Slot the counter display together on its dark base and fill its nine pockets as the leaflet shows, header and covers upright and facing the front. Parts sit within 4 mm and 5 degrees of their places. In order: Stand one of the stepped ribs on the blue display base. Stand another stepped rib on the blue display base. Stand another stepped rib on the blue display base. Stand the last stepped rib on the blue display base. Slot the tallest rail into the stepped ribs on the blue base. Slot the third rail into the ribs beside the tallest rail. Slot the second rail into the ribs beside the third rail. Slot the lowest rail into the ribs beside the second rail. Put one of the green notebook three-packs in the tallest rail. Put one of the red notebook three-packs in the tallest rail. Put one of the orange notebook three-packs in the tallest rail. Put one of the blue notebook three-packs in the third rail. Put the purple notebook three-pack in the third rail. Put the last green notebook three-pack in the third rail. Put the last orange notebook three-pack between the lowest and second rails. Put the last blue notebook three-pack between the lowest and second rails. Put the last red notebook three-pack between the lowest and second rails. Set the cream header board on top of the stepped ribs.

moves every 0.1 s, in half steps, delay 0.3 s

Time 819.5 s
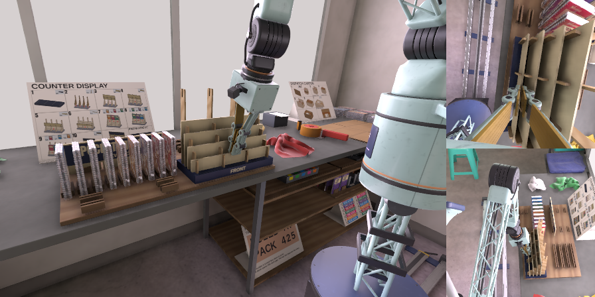C520 R513566430484595525448470580004e548369415

R498508502500500500505
hold
hold
R500500500
R501486496
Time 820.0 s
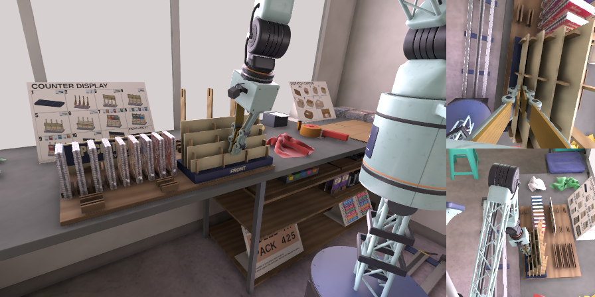C520 R513566430483595525449470580004e548369414

R503470492500500500505
R506444483500498498500
R503426473500494498510
R483436464499486496500
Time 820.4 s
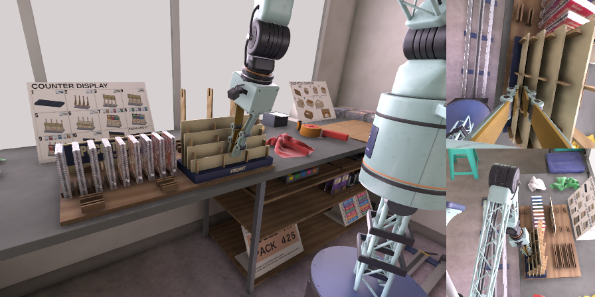C520 R513566430483595525449470580011e548370414

R460458457499478494500
R442478455499472492500
R436482456499470492500
R432482461497470494500
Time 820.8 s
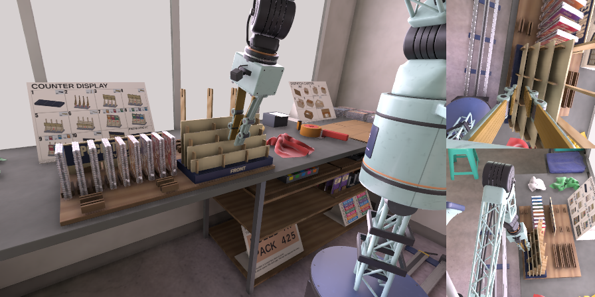C520 R513553425483595524444470578022e558359414

R427484465497470494500
R423484468497468494500
R419486468497468494500
R416488473496466497500
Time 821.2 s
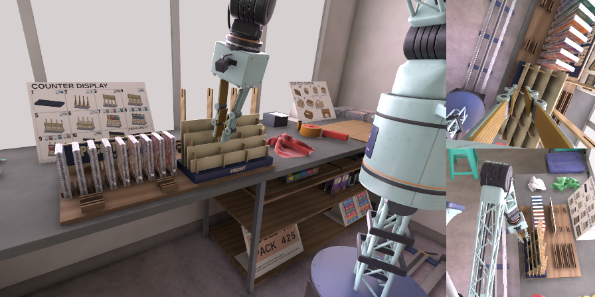C520 R500549416484596521428474565022e559359413

R410488476496466497500
R402490479497464494500
R394492478497462494500
R392494480495460495500
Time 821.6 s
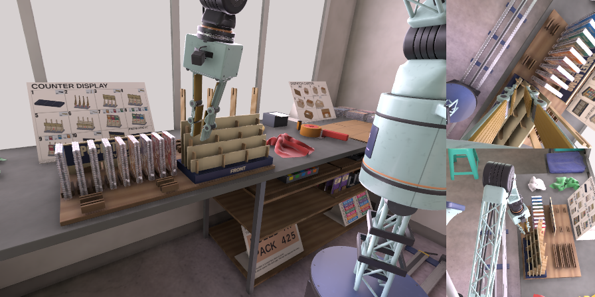C520 R484546409485598516414479547022e555362413

R393496484496460497500
R395498488496460497500
R398500489497460496500
R400500491497462496500
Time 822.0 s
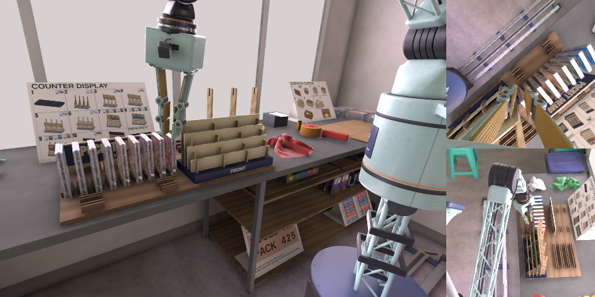C520 R463544404488599510404486523022e547371415

R404504491496462497500
R408504492496462497500
R415504495496460499500
R422506492498460498500
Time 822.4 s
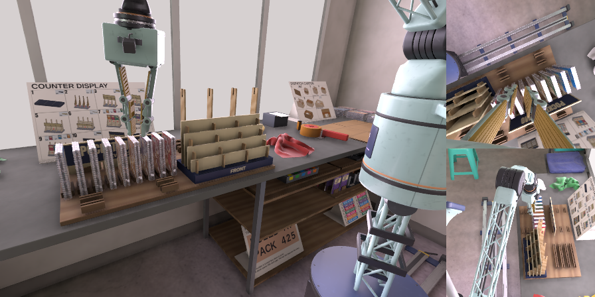C520 R442543401492600506400493495022e536383416

R428506493498462498500
R440508492497466496500
R455506494498472498500
R471506496498480500500
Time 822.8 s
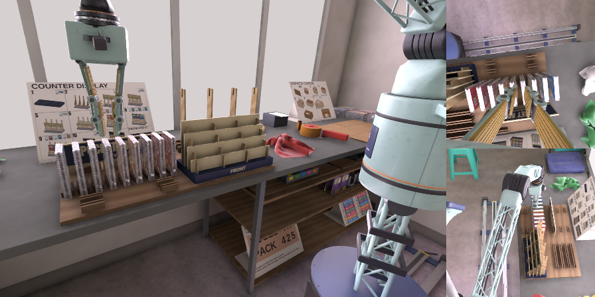C520 R424543399497600502406498467022e526399418

R484504498498486500500
hold
R496502501
hold
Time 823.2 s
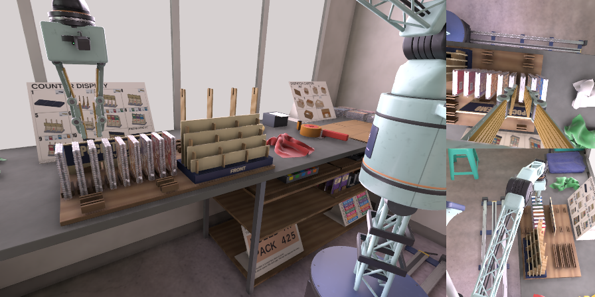C520 R414545397501600500414501448022e520413418

hold
R500508500
R500516500
R500528500
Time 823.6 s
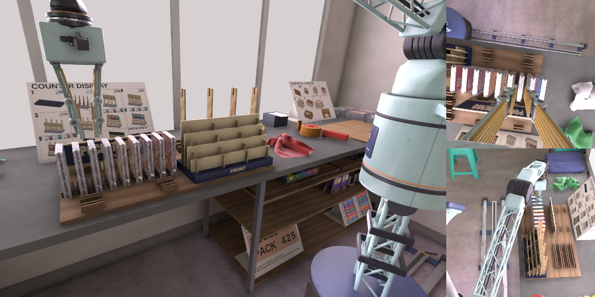C520 R413545397501600500416500446022e519414418

R500532500500500502500
R500526500
R500516500
R500508500
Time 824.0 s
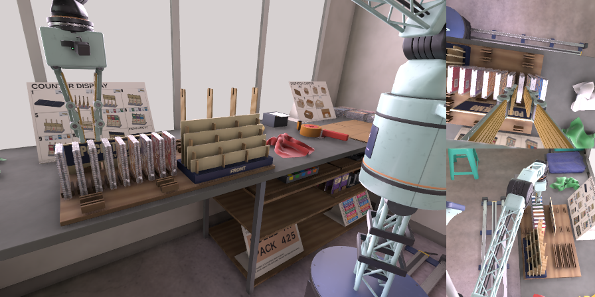C520 R413548397500600500416500446022e519415418

hold
hold
R500498502500500500491
hold
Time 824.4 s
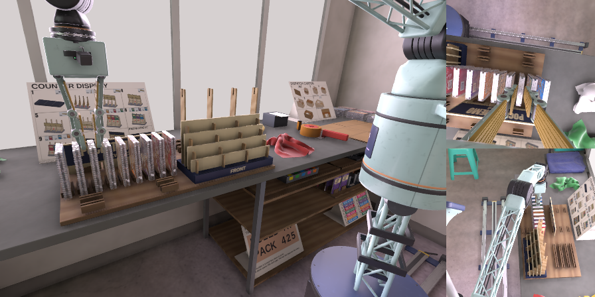C520 R413552397500600500416500446022e518417418

R500500500
hold
R500488500
R500466500
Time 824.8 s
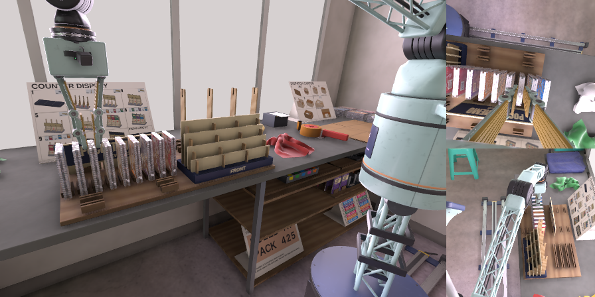C520 R413552398500600500416500446016e518417418

R500432500
R500404500
R502388500
R502384498500502498500
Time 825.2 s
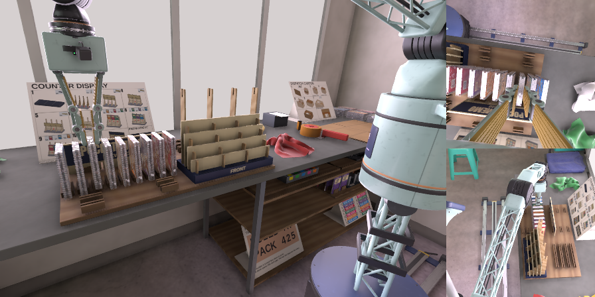C520 R413548397499600500416499446015e519415418

R513390494500510498500
R528404486502524498500
R550416485502534500500
R565430489500538500500
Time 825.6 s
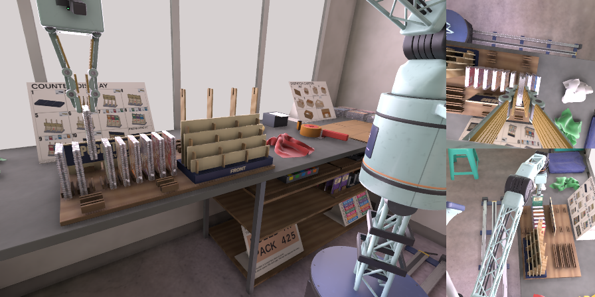C520 R413525397499600500415499447015e524404419

R581442501500540498500
R592452512499540496500
R601462519499540496500
R607470528499540496500
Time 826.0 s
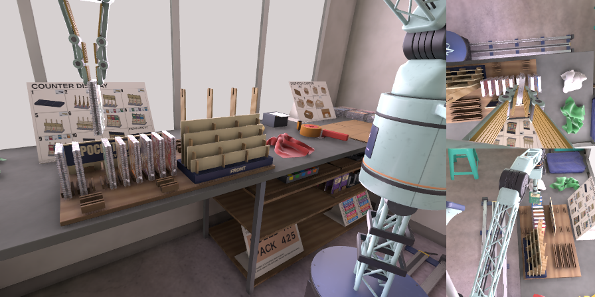C520 R425509395498600500405498469015e534387418

R609480534501538496500
R610488540501536496500
R609494544501534496500
R607498548499534494500
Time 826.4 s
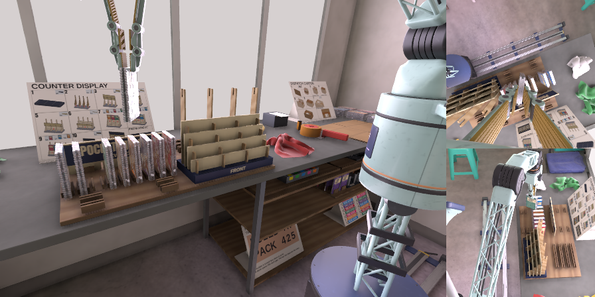C520 R446502400497600500400497498015e549366421

R605502548499532494500
R604504553501532494500
R604506555501532496500
R602510557501532496500
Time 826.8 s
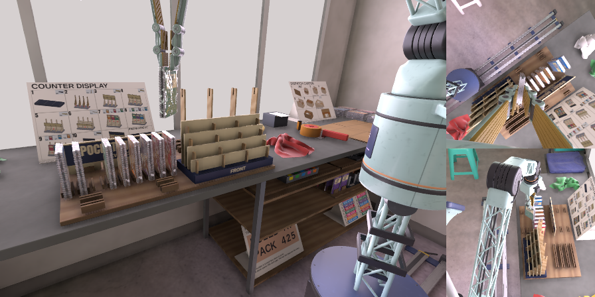C520 R465501408496600500402496520015e565351426

R601512561501532494500
R597512564501532494500
R596514568501534496500
R594514570501534496500
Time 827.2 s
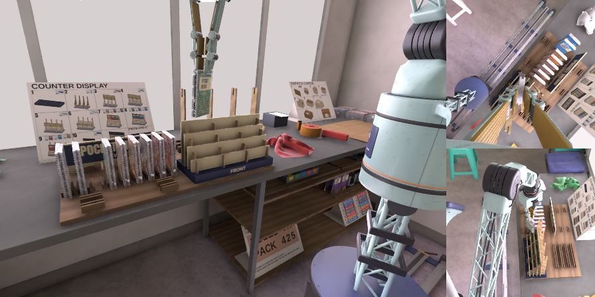C520 R489502421496600500411496545015e578340432

R590512573501534496500
R585512577501536496500
R579512580501538496500
R567512580503536496500
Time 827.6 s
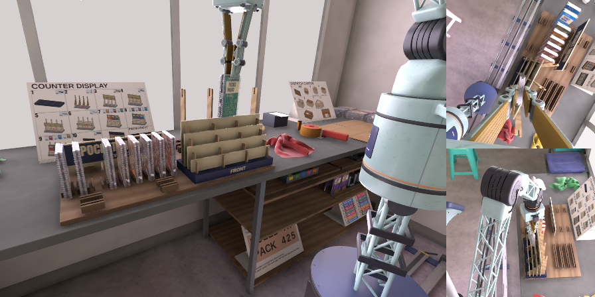C520 R509505435496600501424497565015e589333439

R545514567503528496500
R520518544
R503516524
R497510508
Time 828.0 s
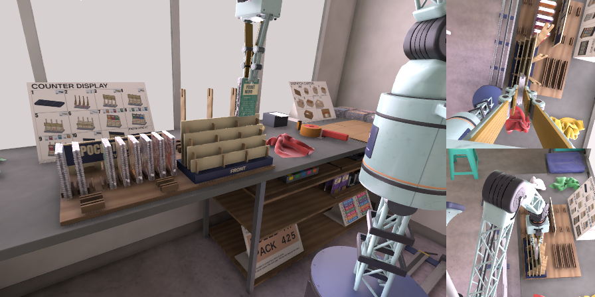C520 R524508451497600501443497582015e597329447

hold
R500500500
hold
hold
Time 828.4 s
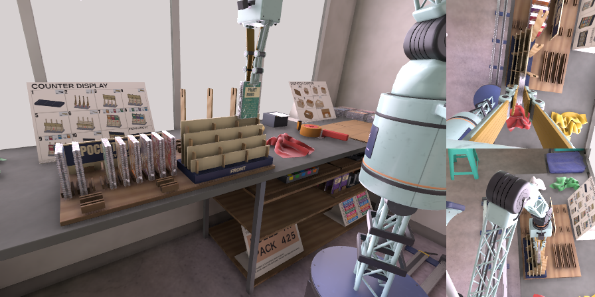C520 R525510455498600502446498584015e595330450

R498504502
R499508504
R499516506
R499522506
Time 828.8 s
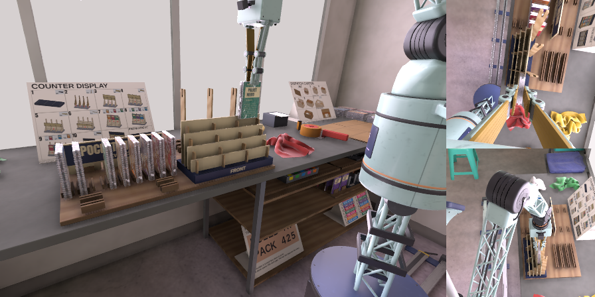C520 R525511455498600502446497584015e595330450

R499528504
R498532502
R500536500
R500538500500500500500
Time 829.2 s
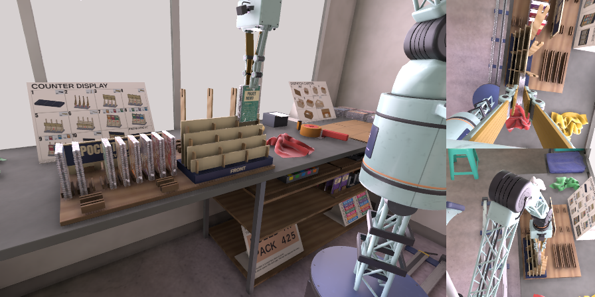C520 R525515457498600502446497584015e592331451

R500538500
R500536500
R500528500
R500518500498500500500
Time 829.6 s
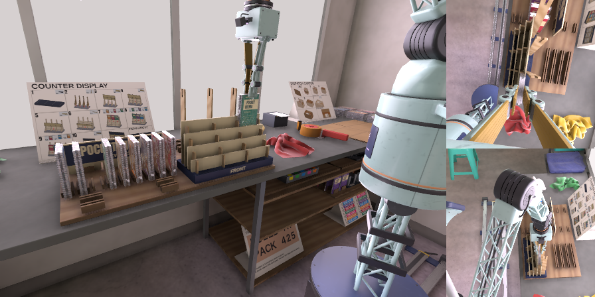C520 R525522457499600502446498584015e586335451

R500508500
hold
hold
R502502500500500500505
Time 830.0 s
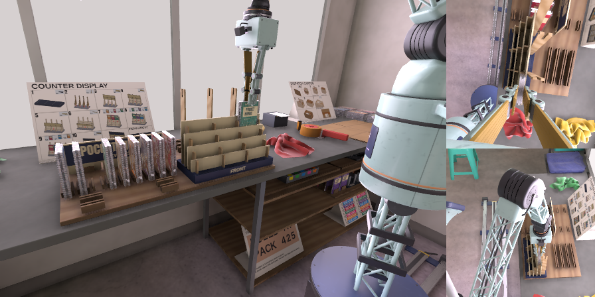C520 R525528457499600502446498584015e580338452

hold
hold
hold
R500498500
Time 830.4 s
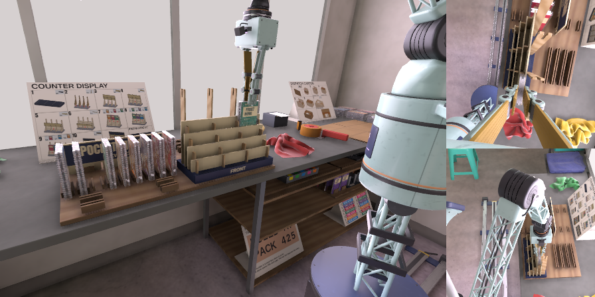C520 R525528457499600501446498584017e580338452

R500490500
R500478500
R505460495500494500500
R511452490500488500500
R513466478500476498500
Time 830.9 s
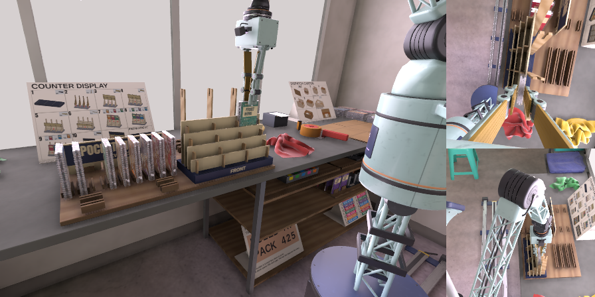C520 R525527457499600501446498584020e580338452

R512488468500468498500
R498504456500462498500
R485504450500462498500
R466504444500462498500
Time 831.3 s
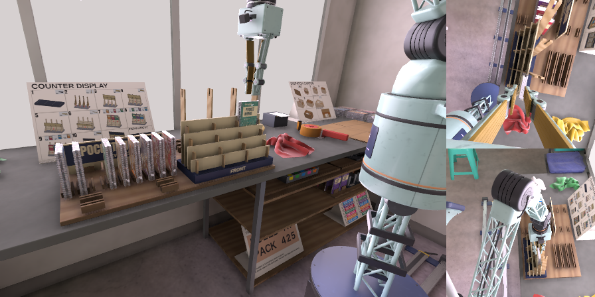C520 R527519455498600501438498579020e588333450

R454506442498462500500
R441508439498462500500
R431510439498462500500
R421512436498462500500
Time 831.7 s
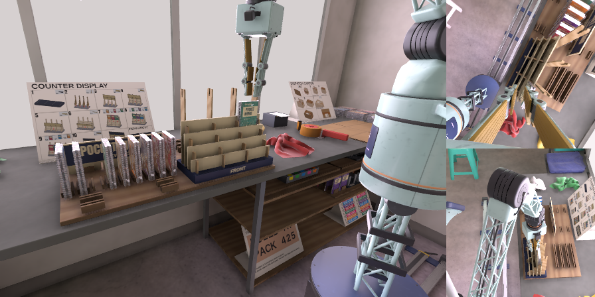C520 R524520445499600502419498559020e586334444

R415514437498462500500
R409516441496462503500
R404520446496462503500
R403524452496462503500
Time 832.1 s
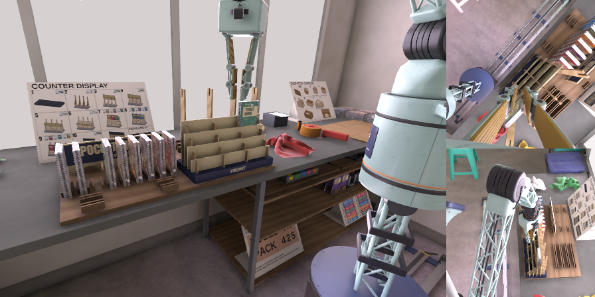C520 R511521431500600502406499535020e578340437

R399526457496462503500
R398530465497464504500
R402532475497464504500
R405536484499462504500
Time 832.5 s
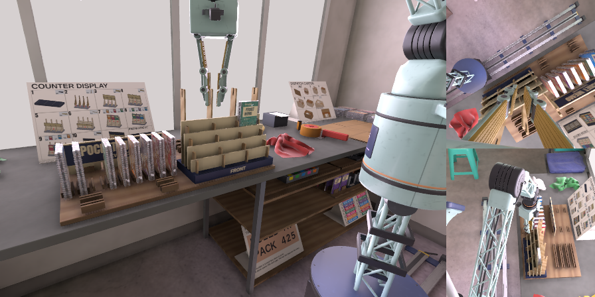C520 R492525420501600501400501507020e565350430

R406540494499462504500
R414544509497462504500
R422546522497464506500
R438544535499468506500
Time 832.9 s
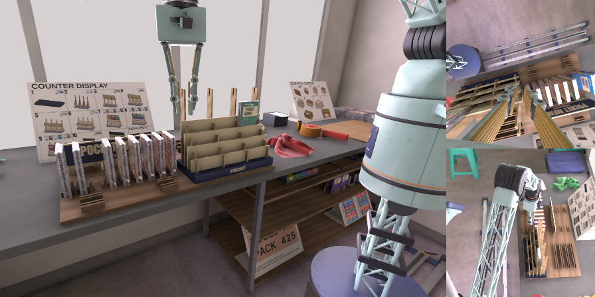C520 R471531414502600501402502480020e552363427

R454540536499472506500
R470530532499480504500
R481520525499488504500
hold
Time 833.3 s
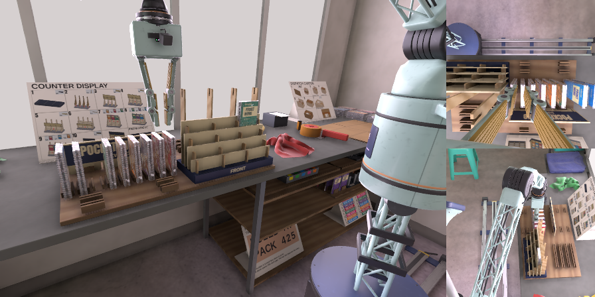C520 R455540417502600500411502455020e540376428

hold
hold
hold
R500508502
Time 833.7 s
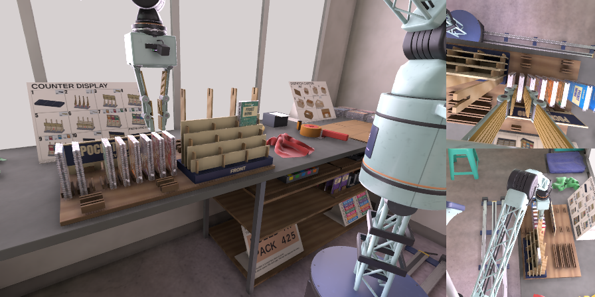C520 R451545422501600499416501446020e536380432

R500516502
R500528502
R500532500
R500526500
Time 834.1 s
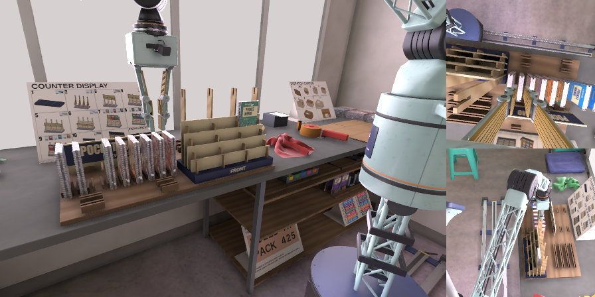C520 R451545422500600500416500446020e536380432

R500518500
R500508500
hold
hold
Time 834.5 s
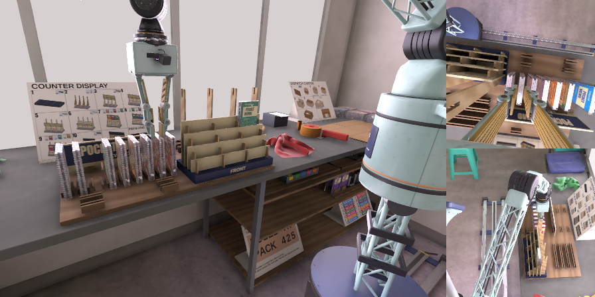C520 R451550422500600500416500446020e534383431

R500500500502500500493
hold
R500500500
hold
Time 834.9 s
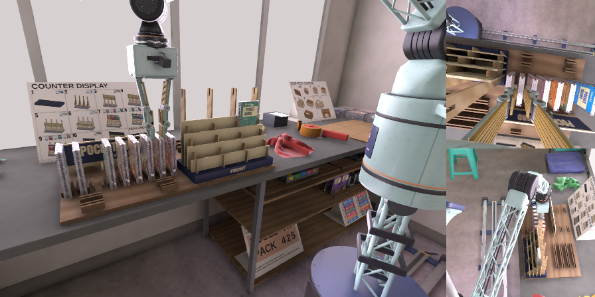C520 R451552422500600500416500446020e534384431

R500496500
R500476500500500500497
R500450500
R500418500
R500396500
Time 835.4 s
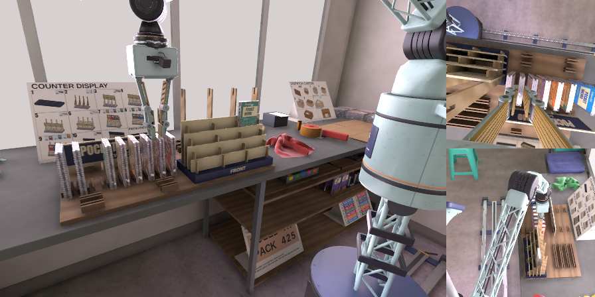C520 R451552422500600500416500446015e534384431

R500386498500500500500
R503390496500504500500
R510410485500516498500
R517428474500530498500
